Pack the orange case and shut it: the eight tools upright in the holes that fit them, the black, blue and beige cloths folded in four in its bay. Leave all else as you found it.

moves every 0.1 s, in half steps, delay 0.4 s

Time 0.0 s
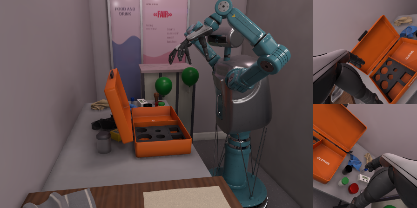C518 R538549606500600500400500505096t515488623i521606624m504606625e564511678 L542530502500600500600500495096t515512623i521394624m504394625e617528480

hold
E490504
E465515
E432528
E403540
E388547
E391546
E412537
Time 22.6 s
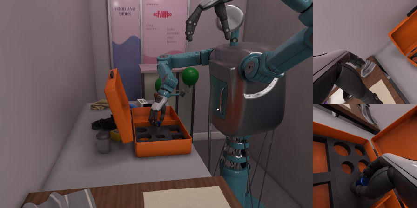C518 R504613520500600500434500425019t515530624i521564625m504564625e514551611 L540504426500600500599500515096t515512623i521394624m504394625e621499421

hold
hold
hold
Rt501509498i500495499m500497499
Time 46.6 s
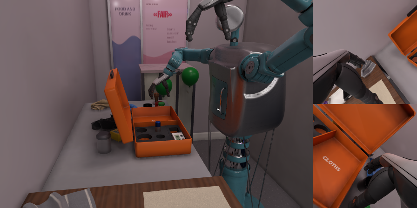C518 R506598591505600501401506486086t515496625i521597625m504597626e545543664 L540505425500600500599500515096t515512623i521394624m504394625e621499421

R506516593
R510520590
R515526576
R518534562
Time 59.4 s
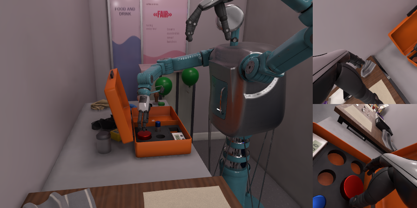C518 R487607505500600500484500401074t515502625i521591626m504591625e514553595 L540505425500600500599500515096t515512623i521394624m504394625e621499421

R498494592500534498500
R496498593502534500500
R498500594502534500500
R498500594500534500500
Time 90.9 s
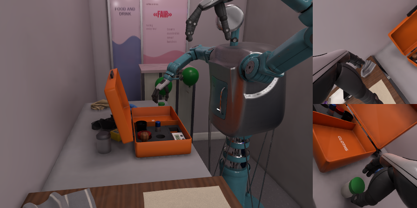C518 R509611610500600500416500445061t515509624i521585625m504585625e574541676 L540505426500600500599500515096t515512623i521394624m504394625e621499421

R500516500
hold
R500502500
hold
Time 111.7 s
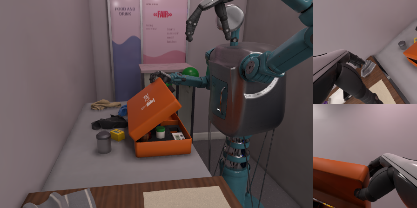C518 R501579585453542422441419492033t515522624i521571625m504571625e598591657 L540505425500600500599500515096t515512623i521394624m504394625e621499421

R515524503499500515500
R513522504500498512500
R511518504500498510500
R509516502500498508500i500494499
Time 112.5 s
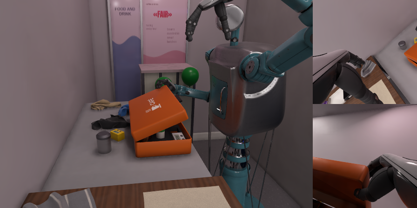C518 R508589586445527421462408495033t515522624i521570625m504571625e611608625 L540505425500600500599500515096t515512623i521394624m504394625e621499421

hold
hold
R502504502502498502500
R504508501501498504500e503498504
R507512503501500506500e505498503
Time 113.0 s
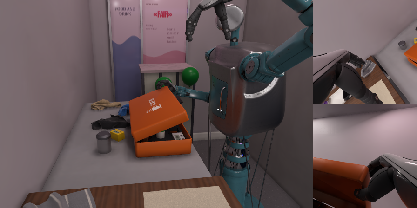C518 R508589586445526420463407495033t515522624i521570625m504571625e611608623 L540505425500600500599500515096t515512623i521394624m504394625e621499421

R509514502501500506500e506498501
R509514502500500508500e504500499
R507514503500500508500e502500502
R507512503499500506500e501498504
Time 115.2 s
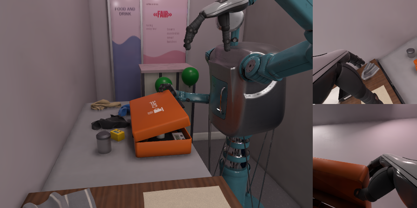C518 R511594587443519420473404496034t515522624i521570625m504571625e612609622 L536511410486598515597510523096t515512623i521394624m504394625e621513414

L410600479523498512500
L394608503522500508500
L382616532522504500500e408576510
L376624566520506490500e404562519
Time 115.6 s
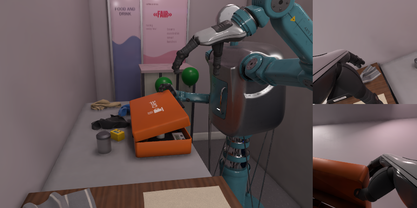C518 R511594587443519420473404496034t515522624i521570625m504571625e612608622 L526526398474591532594516531096t515512623i521394624m504394625e615531408

L380622591515510485500e404548528
L384612613511512482500e403534534
L389598628502514481500e400522540
L397582639494516483500e402512548
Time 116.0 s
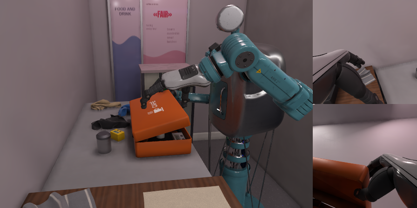C518 R511594587443519420473404496034t515522624i521570625m504571625e612609622 L504549398470583547593515533096t515512623i521394624m504394625e599549408

L409566645489518486500e405500554
L419552643484518489500e409488557
L429542637478518492500e416480560
L440530628475518495500e425474562
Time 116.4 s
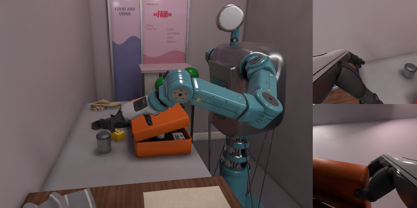C518 R511594587443519420473404496034t515522624i521570625m504571625e612609622 L480573422486582556597499525096t515512623i521394624m504394625e577557416

L449520614471516498500e433468562
L457512600469514500500e443466560
L462504587470514502500e453464558
L467498572471512506500e460464553
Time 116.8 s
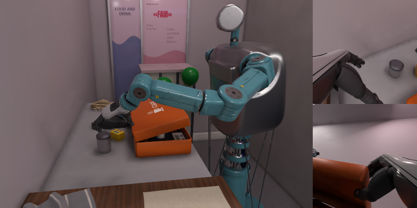C518 R511594587443519420473404496034t515522624i521570625m504571625e612608622 L462586452501588547599492512096t515512623i521394624m504394625e557555428

L473492558471510508500e469466547
L477490547475508507500e474470544
L479490539479508506500e478474541
L484490530481506506500e488478531
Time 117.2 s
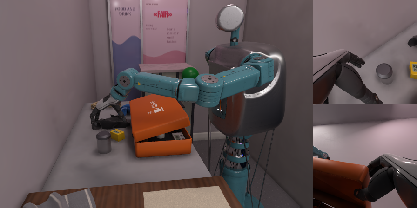C518 R511594587443519420473404496034t515522624i521570625m504571625e612609622 L453589473507596527600493502096t515512623i521394624m504394625e544548442

L490490520485504505500e490484522
L494492511491502504500e496490511
L497496507e499494504
hold
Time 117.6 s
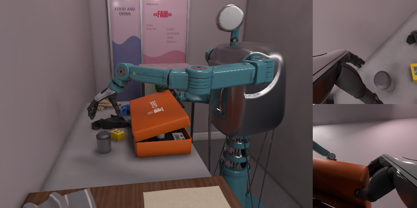C518 R511594587443519420473404496034t515522624i521570625m504571625e612609622 L447588483503600508600497496096t515512623i521394624m504394625e538541451

hold
L500500500
hold
L498506500t500496501i500505501m500505500
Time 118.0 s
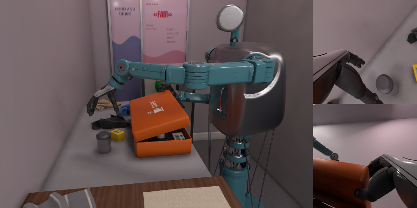C518 R511594587443519420473404496034t515522624i521570625m504571625e612609622 L446586486500600500600500494096t515512623i521394624m504394625e536539455

L496520501
L495536503i500505501m500505500
L491550504t500495500i500504500m500505500
L489558504t500492502i500505501m500502500
L490564502t500498500i500501500m500501500
L493564504t500494501i500503500m500502500
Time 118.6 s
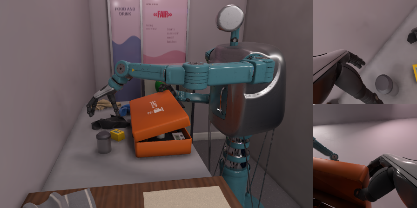C518 R511594587443519420473404496034t515522624i521570625m504571625e612609622 L445588486500600500600500494096t515509624i521399625m504397625e536540455

L494560501t500486501i500508501m500506500
L496552501t499500500i500499500m500501500
L498544500t500505499
L500538502i500495499m500498500
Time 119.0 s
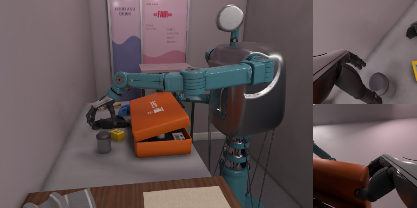C518 R511594587443519420473404496034t515522624i521570625m504571625e612609622 L443600486501600500600499494086t515503625i521403626m504401625e535546459

L500530500
L500520500
L500510502
hold
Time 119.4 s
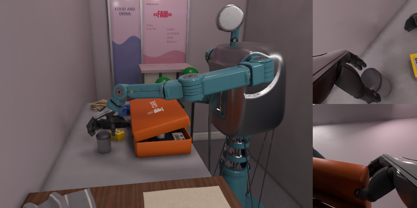C518 R511594587443519420473404496034t515522624i521570625m504571625e612609622 L442612487500600500600500494081t515499625i521404626m504403625e535553463

hold
hold
Lt500496500i500505500m500505500
Lt500490500i500510500m500511500
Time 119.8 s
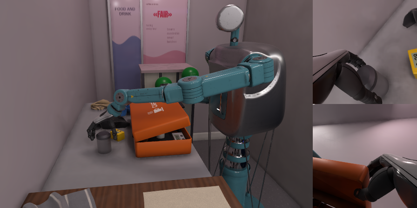C518 R511594587443519420473404496034t515522624i521570625m504571625e612609622 L442616487500600500600500494086t515504625i521403625m504403625e535555465

Lt500489500i500511500m500512500
Lt500489500i500511500m500512500
Lt500490500i500505500m500505500
Lt500497500i500505500m500505500
Lt500500499i500501500m500501500
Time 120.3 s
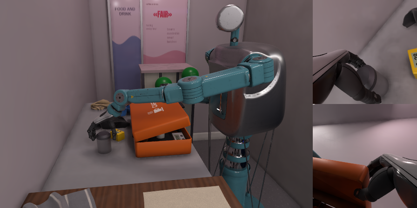C518 R511594587443519420473404496034t515522624i521570625m504571625e612609622 L442616487500600500600500494073t515497625i521410626m504410625e535555465

Lt500494500i500505500m500503500
Lt500487499i500508499m500504499
Lt500484499i500509499m500505499
Lt501483499i500511499m500507499
Lt501483498m500508499
hold
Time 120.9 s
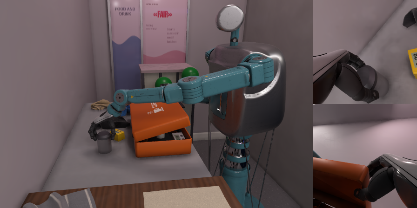C518 R511594587443519420473404496034t515522624i521570625m504571625e612609622 L442616487500600500600500494059t515491624i521417626m504417625e535555465

hold
L503484493
L505470483
L509466465e508476460
L515472452500502500500e514478448
L520482437500504500500
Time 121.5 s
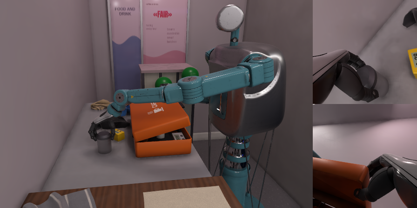C518 R511594587443519420473404496034t515522624i521570625m504571625e612609622 L442616487500600500600500494056t515490624i522419625m504418625e535555465

L524492428500504500500
L526494425500504500500
L526496425500504500500
L526496425500504500500
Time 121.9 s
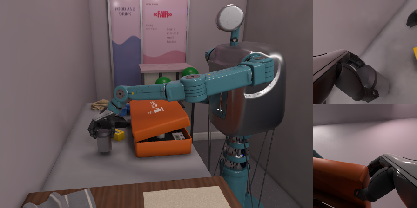C518 R511594587443519420473404496034t515522624i521570625m504571625e612608622 L444610480500600500600500494056t515490624i522419625m504418625e537551457

L530498427
L538498437500502500500e538494447
L547502450e544492446
L556506466500502500500
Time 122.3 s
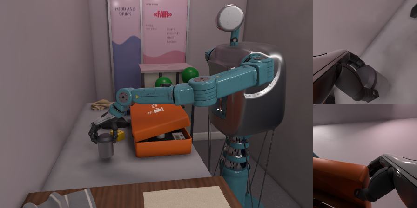C518 R511594587443519420473404496034t515522624i521570625m504571625e612609622 L449609464500600500600500490056t515490624i522419625m504418625e543551444

L562512482
L551516492
L536518495
L524520497
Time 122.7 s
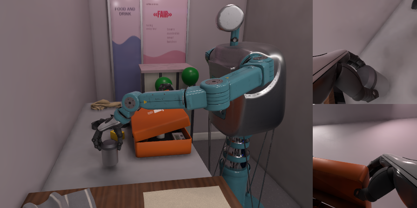C518 R511594587443519420473404496034t515522624i521570625m504571625e612608622 L457609451499600500599501489056t515490624i522419625m504418625e551550433

L514518499
L506512499
hold
hold
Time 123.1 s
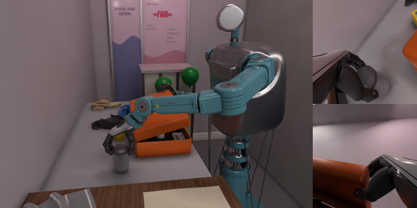C518 R511594587443519420473404496034t515522624i521570625m504571625e612608622 L468613448499600500599501488056t515490624i522419625m504418625e560551424

hold
L500500502
L500504502
L500506502
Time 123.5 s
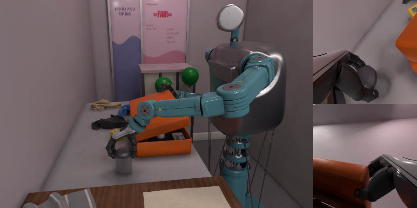C518 R511594587443519420473404496034t515522624i521570625m504571625e612608622 L470615447500600500599500488056t515490624i522419625m504418625e562552424

L500506502
L500504502
L500504500
R500500500500500500500 L500498500
hold
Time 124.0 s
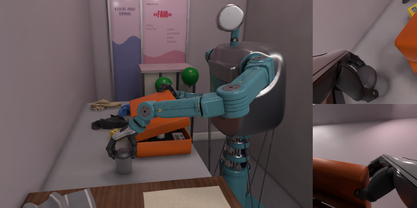C518 R511594587443519420473404496034t515522624i521570625m504571625e612608622 L470616448500600500599500488056t515490624i522419625m504418625e562553424

hold
hold
hold
hold
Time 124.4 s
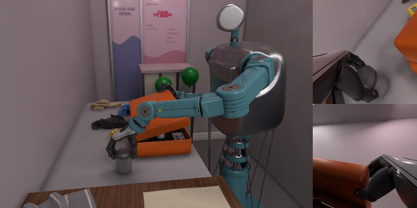C518 R511594587443519420473404497033t515522624i521570625m504571625e612608622 L470616448500600500599500488056t515490624i522419625m504418625e561553424

L500500500t501491500i499505500m500504500
Lt499500500i500501500m500501500
Lt500501500i500499500m500499500
Lt500501500i500498500m500498500
Lt500501500i500498500m500497500
Lt500502500i500497500m500497500
Lt500508500i500492500m500492500
Lt500509500i500490500m500490500
Lt500506500
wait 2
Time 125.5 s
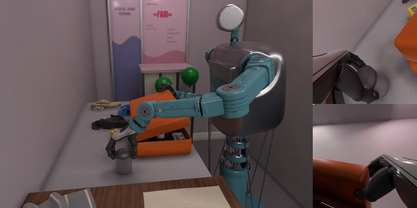C518 R511594587443519420473404497033t515522624i521570625m504571625e612609622 L470616448500600500599500488062t515493624i521416626m504415626e562553424

hold
hold
hold
hold
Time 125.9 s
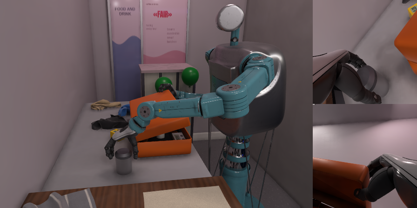C518 R511594587443519420473404497033t515522624i521570625m504571625e612609622 L470616448500600500599500488080t515501624i522406626m504405626e562553424

hold
L500488500
L500464500
L500446500
L502442500
L500454500
L500478500
hold
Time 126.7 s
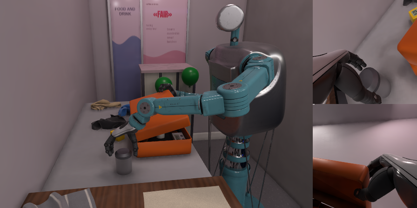C518 R511594587443519420473404497033t515522624i521570625m504571625e612609622 L470611448499600500599501488080t515501624i522406626m504405626e562552423

hold
L500500500
L495492505
L485478515
